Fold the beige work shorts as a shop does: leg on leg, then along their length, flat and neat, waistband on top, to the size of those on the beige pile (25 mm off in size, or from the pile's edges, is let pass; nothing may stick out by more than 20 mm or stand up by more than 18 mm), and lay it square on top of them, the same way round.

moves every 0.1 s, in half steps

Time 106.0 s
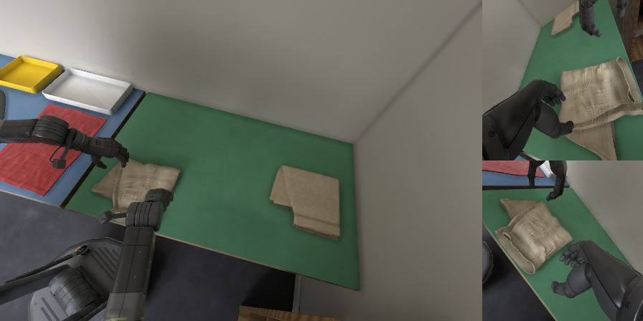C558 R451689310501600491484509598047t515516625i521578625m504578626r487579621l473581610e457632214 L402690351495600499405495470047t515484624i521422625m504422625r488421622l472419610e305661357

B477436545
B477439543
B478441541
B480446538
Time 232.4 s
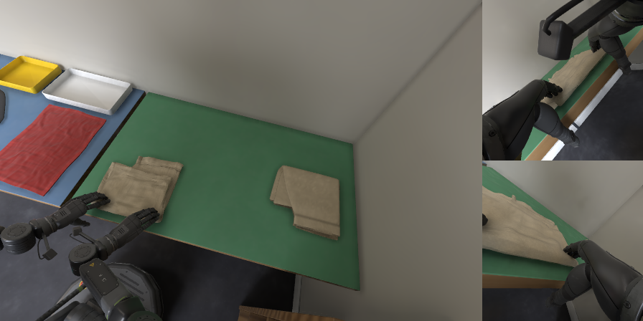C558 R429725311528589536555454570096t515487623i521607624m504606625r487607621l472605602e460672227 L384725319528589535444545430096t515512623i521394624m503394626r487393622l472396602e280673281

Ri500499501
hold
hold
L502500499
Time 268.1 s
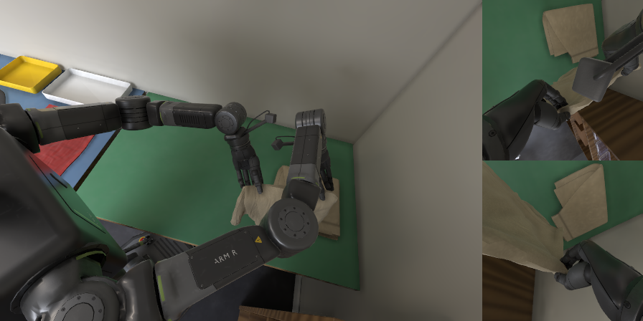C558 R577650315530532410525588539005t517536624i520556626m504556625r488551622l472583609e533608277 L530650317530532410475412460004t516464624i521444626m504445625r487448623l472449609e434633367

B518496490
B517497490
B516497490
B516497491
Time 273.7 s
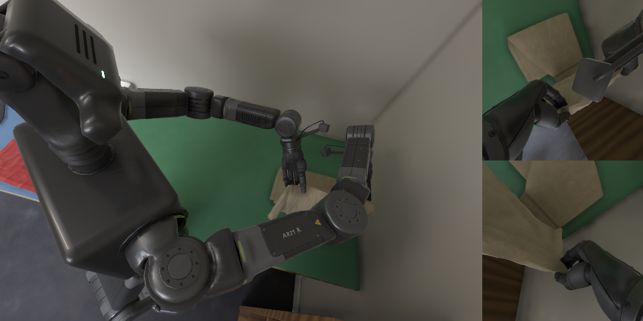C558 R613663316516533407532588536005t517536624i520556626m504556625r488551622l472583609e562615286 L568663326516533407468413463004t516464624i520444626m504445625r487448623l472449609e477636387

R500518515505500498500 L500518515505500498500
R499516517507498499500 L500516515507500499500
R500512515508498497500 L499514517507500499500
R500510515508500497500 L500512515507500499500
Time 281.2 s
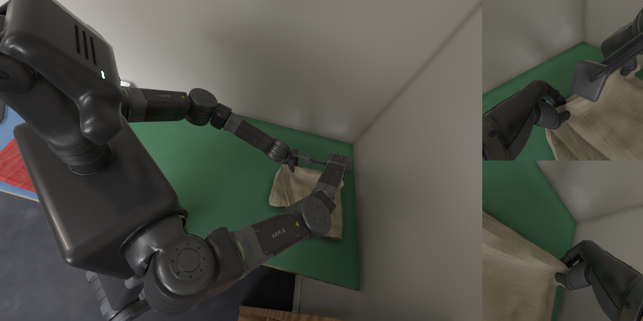C558 R624706362532592476544508589005t516536624i520557626m504556625r488551622l472583609e554635291 L578706372532592477456493410004t516462624i520443626m504444625r487449623l472449609e479638383

R500512511510500498500t501518493i500489496m501495498l500499500 L500512515508500497500e501518487
R498510510507500499500t502520492i500488495m500494497 L500510511508500497500e500514489
R498506510505500498500t502523491i499487495m500493497 L499508508507500499500e502508490
R499504508505500498500t502525490i499485494l500499500 L499504506
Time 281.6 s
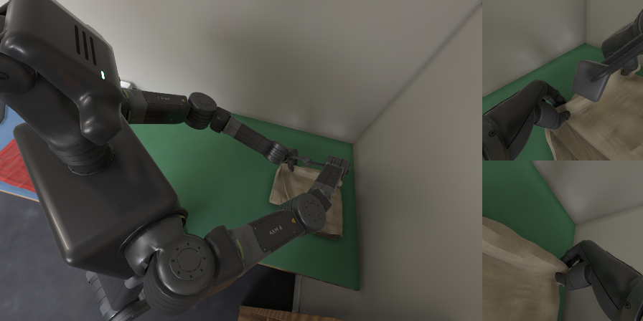C558 R625708364533592481544503590005t516537624i521557626m504556625r488552622l472582609e552637294 L579708374533593482456498410004t517462624i520443626m504444625r487449623l472449609e478640381

hold
hold
Rl500499500
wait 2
Rt502522491i498487495r500499499l500497500 L497496501501500498500t501478491i500516494m501507497r501502499
Rt501512496i498493497m500496498r500502499l500489501 L497496501503500499500t500487496i500510497m500504499r501498499l500497500
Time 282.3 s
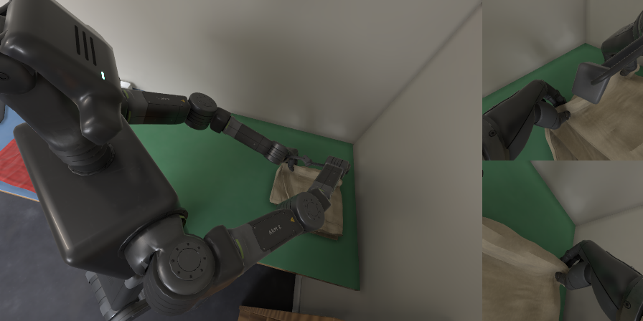C558 R625709365533593482544502590005t516537624i522557626m504557626r487553622l472579609e551637295 L579708375533593482456498410004t517462624i522442626m504444626r487449623l472449609e479641381

R497494503503500499500t500501499i499500499m500501499r500506499l500487500 L499496502503500499500t499500500i500501499m500499500r501492499l500493500
R497494503505500498500t500499501m500501500l501484500 L499496502505500498500t498501500i499501499m500500499r500495499l500494500
R497496503t500495500i500504499m500504499r500508500l501493499 L500496504t498505500i499497499m500495499r500491499l500494500
R497496503504500500500t500498500i500502499m500502499r500502500l501495500 L499496502505500498500t498502500i500499499m500498499r500497500l500496500
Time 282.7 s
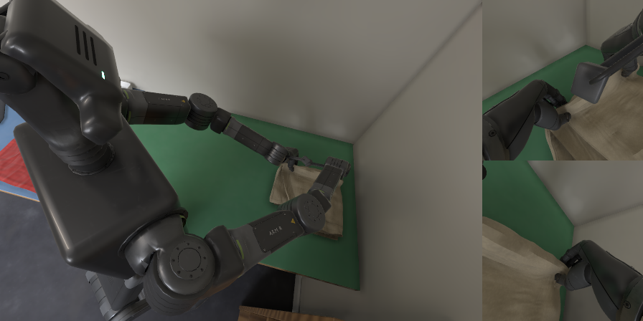C558 R625708365534593484544499590012t515533625i521560625m504560625r487560621l473563609e552637294 L580708375534593485456501410011t516467625i521440626m504441625r487440621l472441609e479641381

R497494507505500498500t500495500i500506500m501506500r500505500l500503500 L500496504t498505500i500496499m500494500r500495500l500493500
R498494504505500498500t500497500i500502500m500502500r500501500l500501500 L500496504505500498500t498502500m500499500r500499500l500496500
R497496503505500498500t500494499i500504500m500504500r500505500l500505500 L500496504505500498500t499506499i500494499m500495500r500495500l500493500
R498496504505500498500t500499500i500500501m499500500r500501500l500501500 L500494504505500498500t500501500i500499500m500499500r500499500l500498500
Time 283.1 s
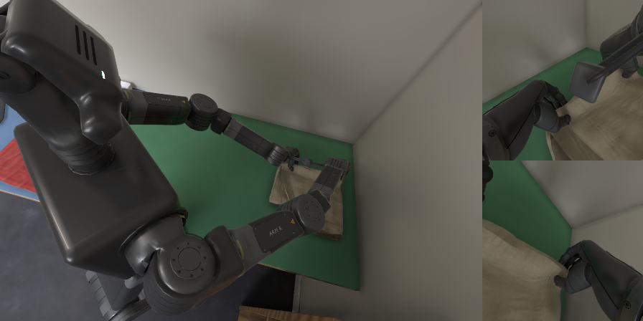C558 R625708367535593488544495590021t515528624i521564625m504564625r487564621l473566609e552638294 L580708376535593488456505410020t514471624i521435625m504436625r487436621l472434609e479641380

R498496505505500498500t500497500i500504500m500504500r500505500l500505500 L499494506505500498500t501504500i500496500m500495500r500495500l500494500
R497494507505500498500t500500501i500501500m500501500r500502500l500502500 L499494506507500499500t501501500i500499501m500498500r500498500l500498500
R498494510507500499500t500496500i500505500m501505500r500505500l500505500 L500496509507500499500t501504500i500495500m500495500r500494500l500495500
R500494509507500499500t500500499i500501500m500501500r500501500l500501500 L502496510507500499500t500501500i500499500m500499500r500499500l501500500
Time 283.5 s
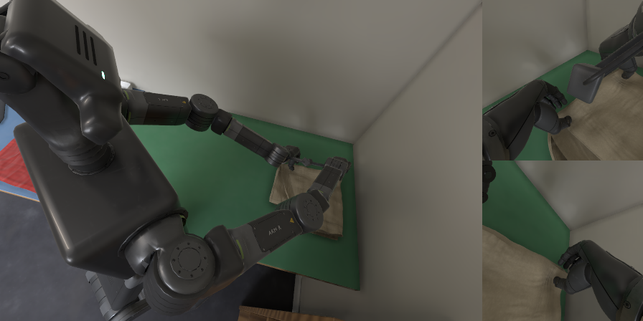C558 R626708369535593492544491589027t515526625i521568625m504568625r487568622l472570610e551638295 L581708378536593492456509411026t515474624i521432625m504432625r487432621l472430609e480640379

R500494509507500499500t500495500i500505500m500505500r500505500l500505500 L501496512508500497500t500505500i500495500m500495500r500495500l500495500
R499494508508500497500t500499500i500501500m500501500r500501500l500501500 L500494511508500497500t500501500i500499500m500499500r500499500l500499500
R498492510508500497500t500494500i500506500m500505500r500506500l500506500 L499494513508500497500t500506500i500495500m500495500r500495500l500494500
R499492508508500497500t500499500i500501500m500501500r500501500l500500499 L501494513507500499500t500501500i500499500m500499500r500499500l500499500
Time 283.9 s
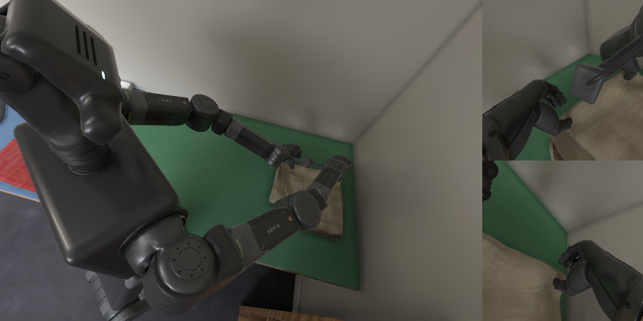C558 R627707371537593496544486589032t515523624i521570625m504570625r487571622l472573610e550638297 L582707380537593497456514411032t515477624i521429625m504430625r487429622l472427609e480640379

R500492511510500498500t500496500i500504500m500504500r500504500l500504500 L501494512507500499500t500504500i500496500m500496500r500496500l500496500e500506491
R498494510510500498500t501500500i499500500m500501500r501500500l500501500 L500492511510500498500t500501500i500500501m500499500r500499500l500500499e500510491
R497492512510500498500t500498500i500502500m500503500r500502500l500503500 L498494510511500496500t500503500i500498500m500498500r500498500l500497500e499508493
R497490512510500498500t500499500i501500500m500501500r500501500l500500499 L499492513511500496500t500501500i500500499m501500500r501500500l500499500e502504495
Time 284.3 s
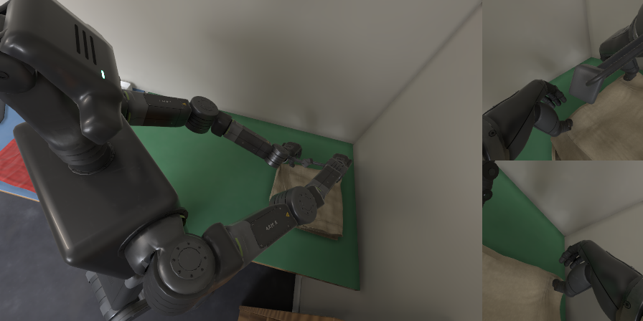C558 R628706374538592503544479588038t515520624i521573625m504574625r488574622l472576609e548638300 L583706383539592504457522413038t515480624i521427626m504426625r487426622l472424609e480642378

R498490510510500498500t500498500i500502500m500501500r500502500l500502500 L499492513510500498500t500502500i500498500m500498500r500498500l500498500
R499490508511500496500t500499500i500501500r500501500l500501500 L500492511510500498500t501500500i500499500m500499500r500499500
R498488505508500497500t500499500i500501500m500501500r500501500 L500490509510500498500t500501500i500499500m500499500
R497488503505500498500 L499490506
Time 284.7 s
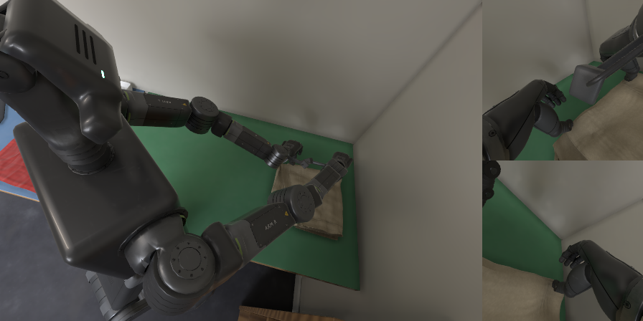C558 R628705376540591508543473586040t515519624i521574625m504575625r488575622l472577609e547638301 L583705385540591509457527414040t515481624i521426625m504425625r488425622l472423609e480642377

R497484503 L498486504503500499500t500501500e498506499
R496482500503500499500l500501500 L497484501e496508500
R494478499 L496484500e497504503
R493478495 L496478500
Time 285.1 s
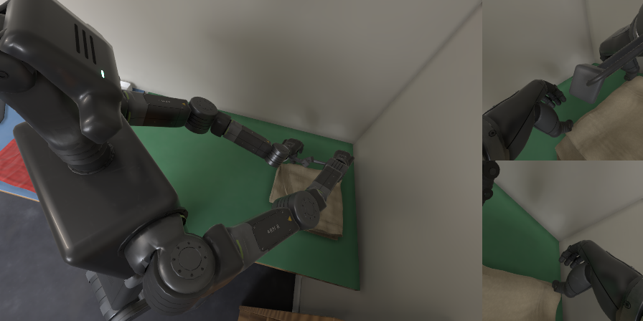C558 R628703377540591510543471586041t515519624i521575625m504575625r488576622l472578609e549639297 L583703386540591510457528414041t515481624i521425625m504425625r488425622l472423609e479642378

R495476498 L496476500
R495472498 L498472499
R494468499 L498472499
R495466498 L496468498
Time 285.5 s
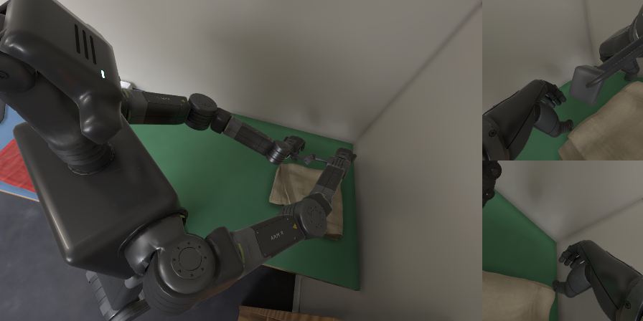C558 R628698376540591510543472586041t515519624i521575625m504575625r488576622l472578609e553638292 L583698386540591510457529414041t515481624i521425625m504425625r488425622l472423609e479641380

R495464496 L496466498
R495464496e517484481 L496464498
R495462498e516482483 L497462497
R495460496 L495460496
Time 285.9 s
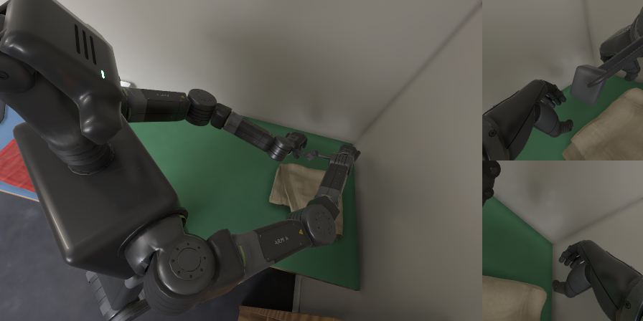C558 R628691376540591510543471586041t515519624i521575625m504575625r488576622l472578609e556636287 L583691385540591510457529414041t515481624i521425625m504425625r488425622l472423609e478638383

R495468498 L496468498
R495482498 L496484500
R494494499
hold
hold
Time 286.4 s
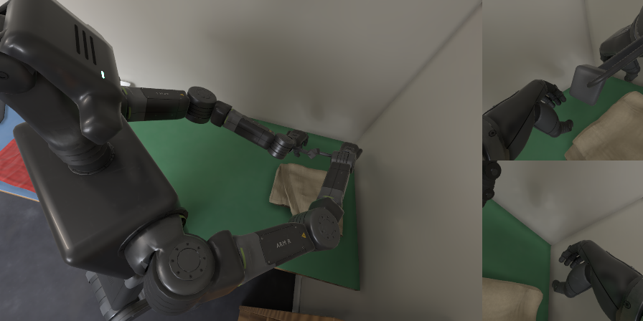C558 R628687376540591510543471586041t515519624i521575625m504575625r488576622l472578609e558635285 L583687385540591510457528414041t515481624i521425625m504425625r488425622l472423609e478637384

L491498496499502502500
L484498491497506503500
L479498489494510504500
L475498487492514503500
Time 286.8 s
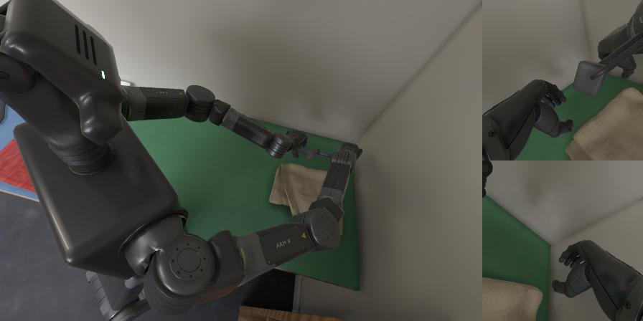C558 R628687375540591510543471586041t515519624i521575625m504575625r488576622l472578609e558635285 L581688384539592508454527415041t515481624i521425625m504425625r488425622l472423609e476637387

L470496485489516504500e476494535
L466496483489518506500
L465496480488518508500
L462500477485520509500
